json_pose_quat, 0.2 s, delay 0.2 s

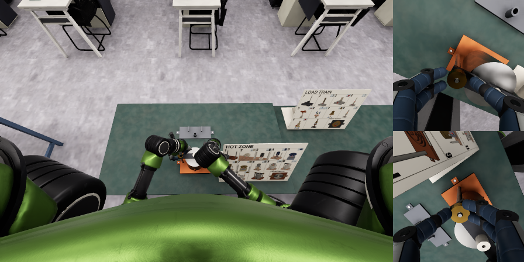R 300 -76 191, 0 0 -100, -88 47 0, 19, tips 0 -18 143, 12 14 145, -12 21 146. L 301 83 194, -1 0 -100, 39 -92 -1, 34, tips 0 26 145, 12 -26 147, -12 -25 146. Base. Head 0 66. Camera 90 -2 968, 41 0 -91, 0 -100 0
{"right": {"position": [0.300, -0.076, 0.191], "rotation": [0.001, 0.516, -0.857, 0.002], "gripper": 0.019, "thumb": [0.000, -0.018, 0.143], "index": [0.012, 0.014, 0.145], "middle": [-0.012, 0.021, 0.146]}, "left": {"position": [0.301, 0.083, 0.194], "rotation": [0.003, -0.980, -0.197, 0.003], "gripper": 0.034, "thumb": [0.000, 0.026, 0.145], "index": [0.012, -0.026, 0.147], "middle": [-0.012, -0.025, 0.146]}, "base": [0.000, 0.000, 0.000], "head": [-0.002, 1.149]}

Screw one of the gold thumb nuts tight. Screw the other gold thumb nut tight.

{"right": {"position": [0.302, -0.072, 0.191], "rotation": [0.000, 0.513, -0.858, 0.001], "gripper": 0.004, "thumb": [0.000, 0.001, 0.135], "index": [0.012, 0.006, 0.142], "middle": [-0.012, -0.001, 0.138]}, "left": {"position": [0.291, 0.093, 0.242], "rotation": [0.003, -0.984, -0.179, 0.003], "gripper": 0.039, "thumb": [0.000, 0.029, 0.145], "index": [0.012, -0.028, 0.147], "middle": [-0.012, -0.028, 0.146]}}
